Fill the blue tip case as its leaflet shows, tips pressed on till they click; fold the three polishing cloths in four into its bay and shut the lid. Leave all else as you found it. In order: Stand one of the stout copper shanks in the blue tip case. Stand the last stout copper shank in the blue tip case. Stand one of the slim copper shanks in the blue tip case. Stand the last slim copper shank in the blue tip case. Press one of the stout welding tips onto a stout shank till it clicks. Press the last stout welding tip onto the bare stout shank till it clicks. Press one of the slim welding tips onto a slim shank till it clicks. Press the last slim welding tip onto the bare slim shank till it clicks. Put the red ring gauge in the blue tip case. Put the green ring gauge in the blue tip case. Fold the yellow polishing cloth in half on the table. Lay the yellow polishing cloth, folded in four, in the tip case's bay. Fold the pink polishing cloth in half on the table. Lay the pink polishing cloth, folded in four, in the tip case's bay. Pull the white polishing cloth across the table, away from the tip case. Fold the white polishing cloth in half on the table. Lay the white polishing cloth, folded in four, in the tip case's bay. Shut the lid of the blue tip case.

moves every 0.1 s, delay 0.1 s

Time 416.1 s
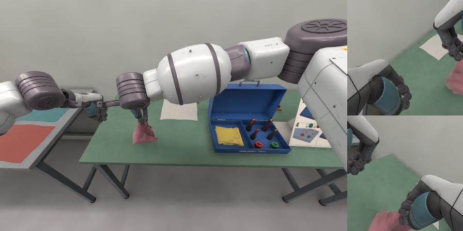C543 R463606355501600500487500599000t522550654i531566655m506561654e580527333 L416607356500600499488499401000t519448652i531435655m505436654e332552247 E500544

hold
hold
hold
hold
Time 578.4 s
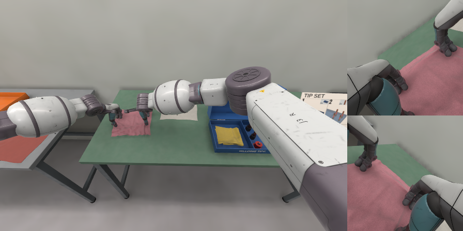C543 R453656406500600500479500598055t521520653i530596654m506595654e556556336 L406657401500600499497499400055t522480654i530405655m506404655e350562283 E500544

hold
Rm500501500 Lt499500499
R501504500t499500499
Lm500499500
Li499498500
hold
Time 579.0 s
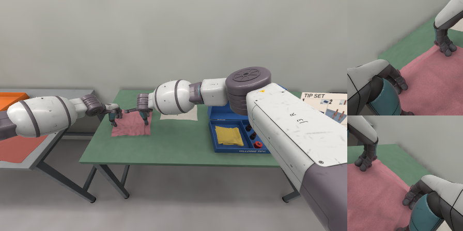C543 R453656405500600501479500598055t521520653i530596654m506596654e556556336 L406657401500600499497499400055t521480653i530405655m506404654e350562283 E500544

Rt500500501m499500501
Rt501502500i500498500m499498500 Lt500498501i500502500m500502500
Rt501505500i500495500m500495500 L499504500500500500500t500496501i500505500m500505500
R500505500500500500500m500495500 Lt500496500
Ri500495500m500495500 L499505499t500495500i500505500m500505500
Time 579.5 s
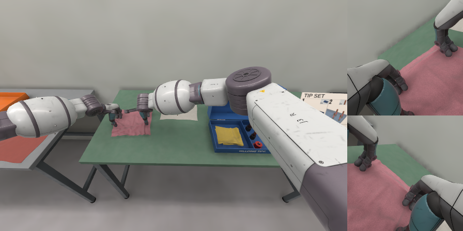C543 R453656405500600501479499598050t521522653i530593654m506593654e556556336 L406657401500600499497499400051t521478654i529407655m506407654e350562283 E500544

Rt500504500i500496500m500495500 Lt500495500i500505500m500505500
R500504501i500496500m500495500 Li500505500m500505500
Ri500496500m500495500 Lt500495500i500506500m500505500
Rt500504500i500496500m500495500 L500504501t500495500i500506500m500505500
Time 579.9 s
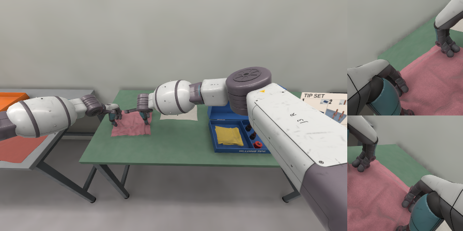C543 R453656405500600500479500598043t521524653i530589654m506587654e556556336 L406657401500600499497499400042t521475654i529412655m506413654e349562283 E500544

Rt500504500i500496500m500495500 Lt500494500i500506500m500505500
Rt500505500i500496500m500495500 Lt500494500i500506500m500505500
Ri500496500m500495500 L499505500t501494500i501506500m500505500
Rt501505500i500496500m500495500 Lt501494500i501506500m500505500
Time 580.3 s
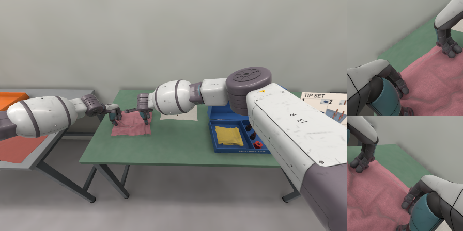C543 R453656405500600500479500598035t521526653i530584654m506580654e556556336 L406657401500600499497499400029t521469654i530419655m506420654e350562283 E500544

Rt501505500i500496500m500495500 Lt500494500i500507500m500505500
Rt501506500i500496500m500495500 Lt500493500i500507500m500505500
Rt500506500i500496500m500495500 L500504500t500493499i500507499m500505500
Rt500507500i500496500m500495500 Lt500493499i500508499m500505500
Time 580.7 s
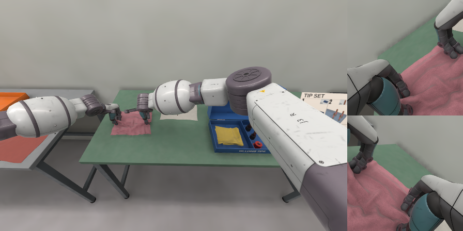C543 R453656405500600500479500598028t521529653i530579654m506574654e556556336 L406657401500600499497499400017t521463654i530426655m506426655e350562283 E500544

Rt500507500i500496500m500495500 L499505500t500493500i500507500m500505500
Rt500508500i500495500m500495500 Li500505500m500505500
Rt501508499i500495500m500495500 Lt500495500i500506500m500505500
Rt500509499i500495500m500495500 Lt500493499i500506499m500505500
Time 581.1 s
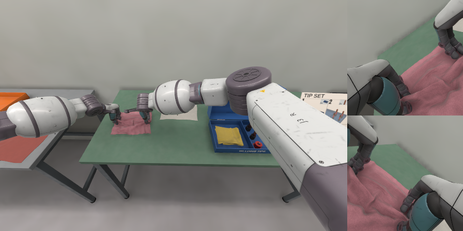C543 R453656405500600500479500598018t521533654i530574655m506568655e556556337 L406657401500600499497499400005t521458654i530434655m506432655e349562283 E500544

Rt500508499i500495500m500495500 Lt500492499i500505499m500505500
Rt500507500i500495500m500495500 L499504502m500505500
Rt500506500i500495500 Lt500493499
R500504501t500506500i500495500 Lt501496499m500501499
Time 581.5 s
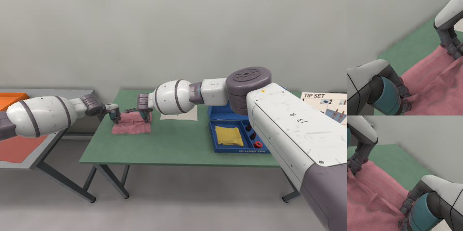C543 R453656405500600500479500598004t521540654i530567655m506561655e556556336 L406657401500600499497499400000t521454654i530436655m506438655e350562283 E500544

Rt501508500i500495500 Lt501486496i499509497m500504498
Rt501508499i500495499 Lt502478492i499515494m500507496
Rt501509499i500496499 Lt503473490i498518493m501508496
Rt500509499 Lm501507496
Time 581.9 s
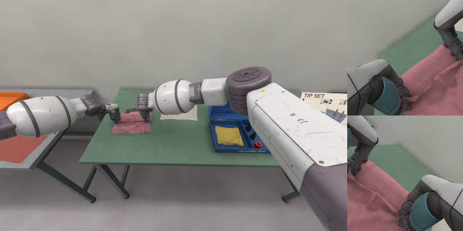C543 R453656405500600500479500598000t521544654i530563655m506561655e556555336 L406657401500600499497499400000t521454654i531437655m505440654e350562283 E500544

Rt500507499
Rt501511497i499494498m500497499 Lt504473490
Rt502520493i499487495m501494497 L499505500
Rt503528489i499482492m501491495
Rt503529489
Rt503528489
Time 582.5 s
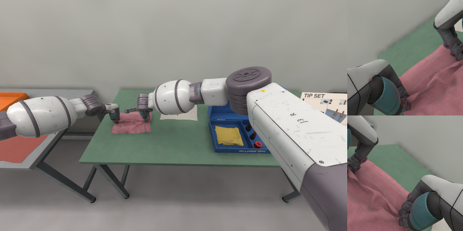C543 R453656405500600500479500598000t521546654i531563655m506560655e556555336 L406657401500600499497499400000t520453654i525436655m506440654e350562283 E500544

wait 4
L499504501
hold
hold
R500504501 L499505500
hold
hold
R500503501 L499503500
R500501501 L499502500
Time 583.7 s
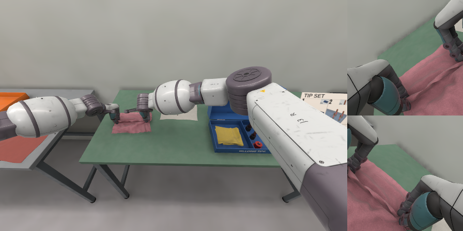C543 R453656405500600500479500598000t521547654i533562655m505560654e556555336 L406657401500600499497499400000t520453654i526436655m506440654e350562283 E500544

R500497502 L499498501
R500494502m501493496 L499494501
R500490501 L499489500
R499488499 L500487499
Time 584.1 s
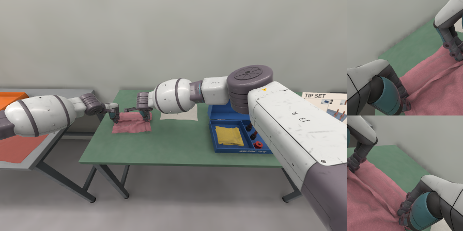C543 R453654405500600501479499598000t521547654i533562655m506560654e557554336 L406655400500600499497499400000t520454654i525436655m506439654e349562282 E500544

R499488499 L500487499i503519492
R499489500 L500488500501500500500
R500490501499499500500 L500490501
R500491501 L500491501
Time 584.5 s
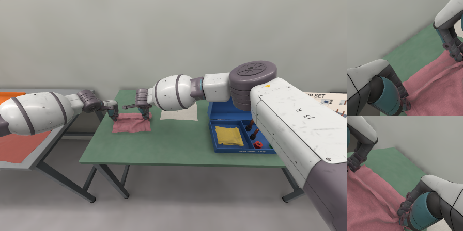C543 R453649405500600501479499598000t521547654i533562655m506560654e557551336 L405650401500600500497500400000t520453654i525436655m506439654e348560281 E500544

R500494501 L500493500
R500497500 L499496499
hold
R500500500
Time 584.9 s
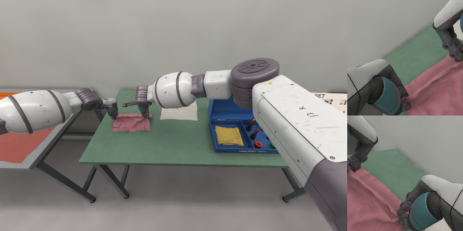C543 R452646406500600500478500598000t521547654i533562655m506560654e558550336 L405647401500600500497500400000t520453654i525436655m506439654e348559280 E500544

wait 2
R501499500 L500499501
R501496500 L500496501
R501492501 L500492502
R500489502 L500489502
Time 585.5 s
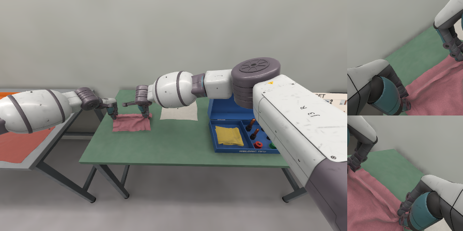C543 R453645406500600500478500598000t521547654i533562655m506560654e558549336 L405646401500600500497500400000t520453654i525436655m506439654e348559280 E500544

R500486503 L500486503e500493502
R500484503 L500484504e500491502
R501483504 L500483504
R501483504 L500484504
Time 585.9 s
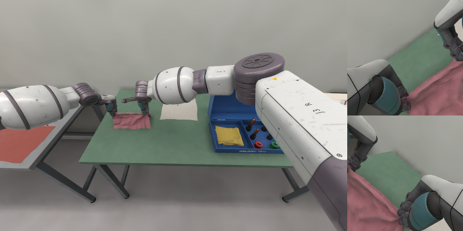C543 R453640407500600500478500598000t521547654i533562655m506560654e559546337 L405641402500600500497500400000t520453654i525436655m506439654e347556280 E500544

R501484504 L500484504
R500483504 L500483505
R500484505 L500483505
R500484505500501500500 L500484506
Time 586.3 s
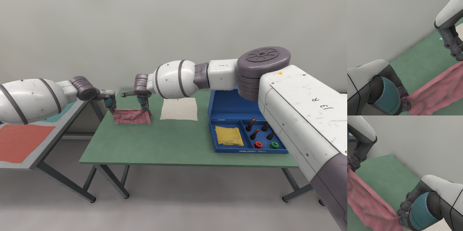C543 R453633409500600500478500598000t521547654i533562655m506560654e560542337 L405634404500600500497500400000t520453654i525435655m506439654e347554281 E500544

R500484506 L500484506
R500484507 L499484506
R500486506 L499485506
R500488504 L500488505e501492503
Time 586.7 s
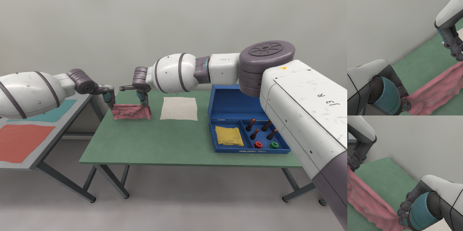C543 R453626411500600500479500598000t521547654i533562655m506560654e560538337 L405627407500600500497500400000t520453654i525435655m506439654e348552282 E500544

R500492503 L501492504
R501495503 L501494502
L500498501
R500499500
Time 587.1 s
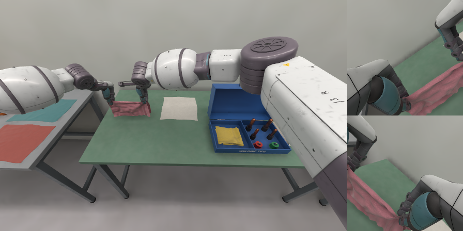C543 R453622413500600500479500598000t521547654i533562655m506560654e560537337 L405623408500600500497500400000t520453654i525435655m506439654e348550283 E500544

hold
hold
hold
hold
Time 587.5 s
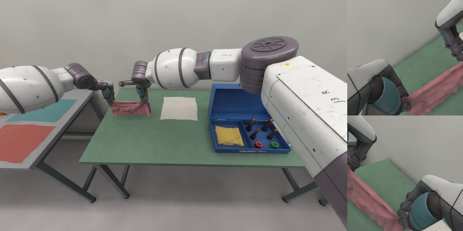C543 R453622413500600500479500598000t521547654i533562655m506560654e560536337 L405622408500600500497500400000t520453654i525435655m506439654e348550283 E500544

hold
hold
hold
hold
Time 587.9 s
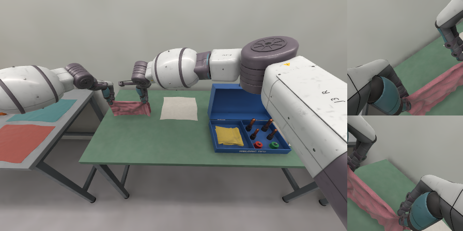C543 R453622413500600500479500598000t521547654i533562655m506560654e560536337 L405622408500600500497500400000t520453654i525435655m506439654e348550283 E500544

hold
hold
hold
hold
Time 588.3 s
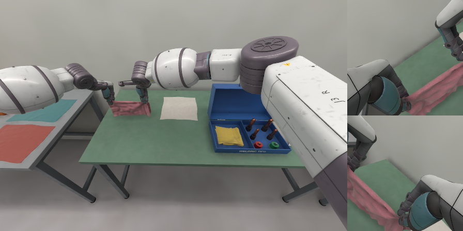C543 R453622413500600500479500598000t521547654i533562655m506560654e560536337 L405622408500600500497500400000t520453654i525435655m506439654e348550283 E500544

hold
R500502500 L500502499
R500504499 L500504499
R500508498 L500508498
R500511498 L500511498
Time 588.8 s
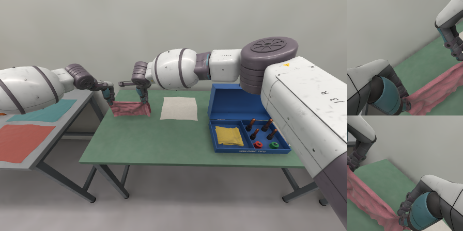C543 R453622412500600500479500598000t521547654i533562655m506560654e560537337 L405623408500600500497500400000t520453654i525435655m506439654e348550283 E500544

R500515497 L500515496
R499516496501499500500 L500515495
R499515494 L500514493
R500512492 L500513492
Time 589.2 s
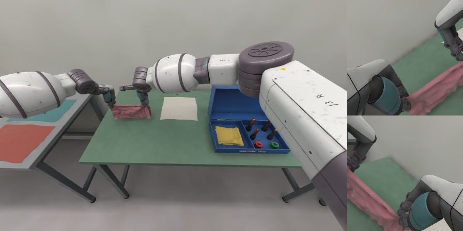C543 R453629411500600501478500598000t521547654i533562655m506560654e560541337 L405629406500600500497500400000t520453654i525435655m506439654e348553282 E500544

R501510489 L499511489
R500509487 L499508487
R500507485 L500506485500500499500
R500506484 L500506484
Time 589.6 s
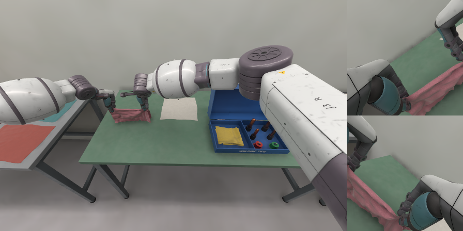C543 R453633406500600501478499598000t521547654i533562655m506560654e561542337 L405634401500600500497500400000t520453654i525435655m506439654e346554278 E500544

R500506484 L500506483
R500506483499500500500 L500506483e494497490
R500506483 L501506483
R500506483 L500505484
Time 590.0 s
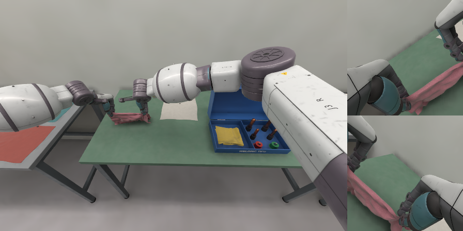C543 R453636399500600500478499598000t521547654i533562655m506560654e563543336 L405636394500600500497500400000t520453654i525435655m506439654e343554273 E500544

R500507484 L500507484
R499507484 L500507484
R500507484 L499508484
R500508485 L500508484
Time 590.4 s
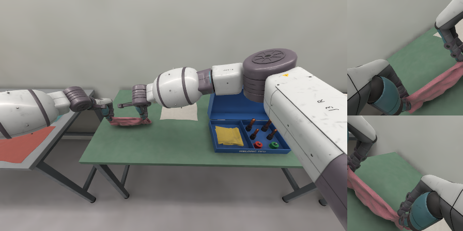C543 R453638392500600500478500598000t521547654i533562655m506560654e565544336 L405639387501600500498500400000t520453654i525435655m506439654e341554269 E500544

R500508485 L500508485
R500508485e500500500 L500509485
R500509485 L500509485
R500509485 L500509485
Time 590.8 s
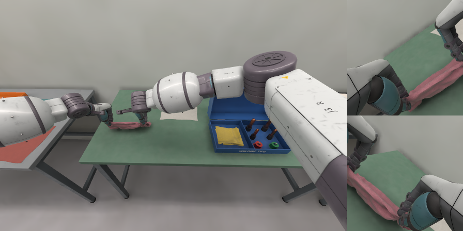C543 R453641386500600500478500598000t521547654i533562655m506560654e565545336 L405642382500600500498500400000t520453654i525435655m506439654e339555265 E500544

R500510485 L500509485
R500509485 L500510485
R500510486 L500510486
R500511486 L500511487
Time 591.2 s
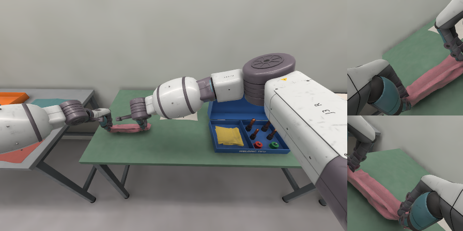C543 R453645380500600500478500598000t521547654i533562655m506560654e566547336 L406646375501600500497500400000t520453654i525435655m506439654e338556261 E500544

R500512487 L500512486
R500512487 L500512486e498499495
R500510488 L499510489
R500509490 L500508491
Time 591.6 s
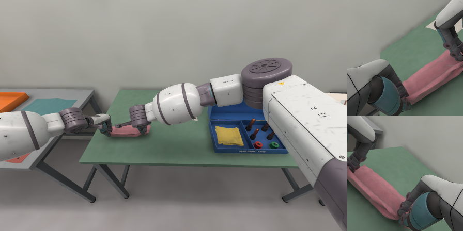C543 R453650374500600500478500598000t521547654i533562655m506560654e566550336 L405651369500600500498500400000t520453654i525435655m506439654e336556258 E500544

R500507493 L501507492
R500505495 L500504495
L500502498
hold
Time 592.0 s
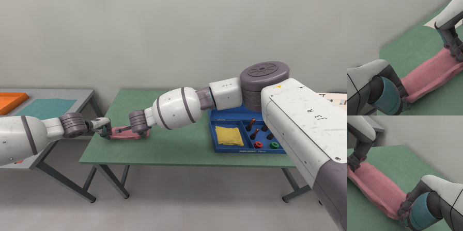C543 R453653371500600500478500598000t521547654i533562655m506560654e566552336 L406653366501600500497500400000t520453654i525435655m506439654e336556257 E500544

hold
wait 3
R500500499t502520492i496490496m501499498 L500500499t503481493i503514495m500501498
R500500498t501498498i498508501m500516501 L500500498t502502498i503495500m500486500
R500500497t500478500i498528501m500530501 L500500498t500523500i503477501m500472501
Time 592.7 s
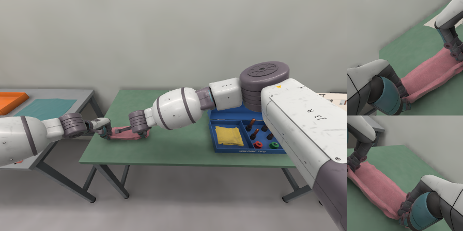C543 R453653371500600500478500598000t521548654i532563655m506561654e566552336 L406654366501600500498500400000t521453654i527435655m506438654e336557257 E500544

R500500497t501472500i499532500m500527501 L500500497t500528500i502472500m500467502
R500500497t500475500i498525499m500515499 L499500496i502477499m500478500
R500500496t500489500i499511499m500510500 L499500495t500510500i501487499m500490500
R500500494t500497500m500507500 L500500495
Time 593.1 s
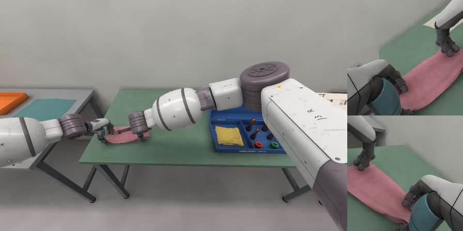C543 R453653369500600500478500598050t521522653i530594655m506589654e566552336 L405654364501600500498500400052t521479654i530408655m506405654e335556256 E500544

R500500494 L501500494
R500500494 L500500494
R500500495 L500500495
R499500495 L500500495
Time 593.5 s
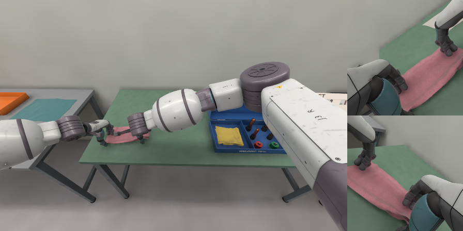C543 R453653367500600500478500598055t521520653i530595655m506596654e566552336 L405654362501600500498500400055t521480654i530404655m506404655e335556254 E500544

R499499495 L500499495
R500499495 L500499495
R500498496 L500498496
R500498496 L500498496
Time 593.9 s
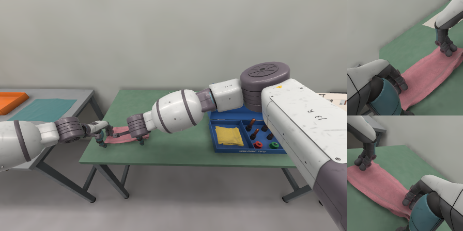C543 R453653365500600500478500598055t521520653i530595655m506596654e566552336 L406653360501600500498500400055t521480654i530404655m506404655e334556252 E500544

R500496496 L500496496
R500494496 L500494496
R500491497 L500491497
R500490497 L500490498
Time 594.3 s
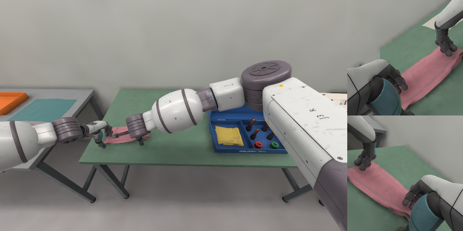C543 R453651363500600500478500598055t521520653i530595655m506596654e566551336 L405651358501600500498500400055t521480654i530404655m506404655e334555251 E500544

R500489498 L500488498
R500488498 L500487498
R500485499 L500486499
R500484499 L500484499
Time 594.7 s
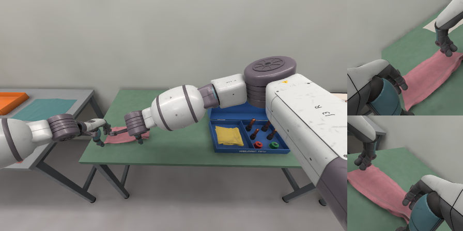C543 R453646362500600500478500598055t521520653i530595655m506596654e567548336 L405646357501600500498500400055t521480654i530404655m506404655e333553249 E500544

R500482499 L500482499
R500483499 L500482499
R500488500 L500489500
R500496500 L500496500
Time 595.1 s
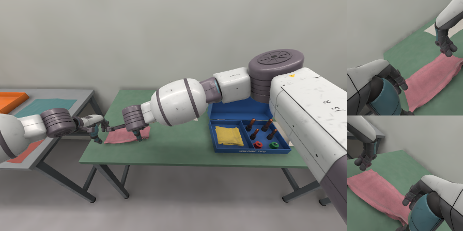C543 R453638362500600500478500598055t521520653i530595655m506596654e568544336 L406639357501600500497500400055t521480654i530404655m506404655e332551247 E500544

hold
hold
R504497499 L500500501500501500500
R509494498 L501500501500503501500t500502500i500498500m500498500
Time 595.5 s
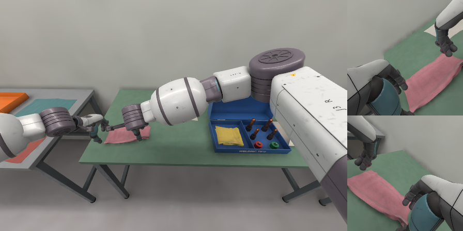C543 R453638362500600500478500598055t521520653i530595655m506596654e569543336 L406639357501600500497500400055t521480654i530404655m506404655e332551246 E500544

R518489496 L503500503500505501500
R526485494500499500500 L505500505500507500500
R533480493e533480493 L506499506500509500500
R537478492 L507499506500510500500e501496506
